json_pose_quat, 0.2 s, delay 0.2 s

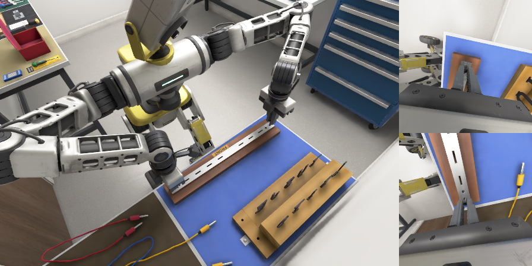R 314 -155 798, 0 0 -100, 100 2 0, 9. L 309 266 796, 0 0 -100, 100 1 0, 9. Base. Camera 631 -213 1439, -53 29 -79, 56 82 -7
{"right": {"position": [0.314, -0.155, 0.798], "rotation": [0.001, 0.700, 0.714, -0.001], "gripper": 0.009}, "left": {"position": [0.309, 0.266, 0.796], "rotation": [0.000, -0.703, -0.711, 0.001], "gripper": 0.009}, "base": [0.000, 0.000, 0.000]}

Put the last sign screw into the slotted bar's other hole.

{"right": {"gripper": 0.000}, "left": {"position": [0.309, 0.266, 0.791], "gripper": 0.000}}
